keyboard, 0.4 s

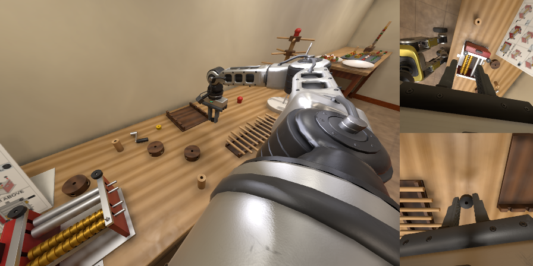R 66 396 543, 0 100 -1, -77 0 64, 25. L -384 58 -59, 0 100 0, -67 0 74, 37. Base. Head -52 42. Camera 1325, 0 67 74, 100 0 0

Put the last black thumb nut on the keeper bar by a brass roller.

R> a40 r17 s65 q20 x25
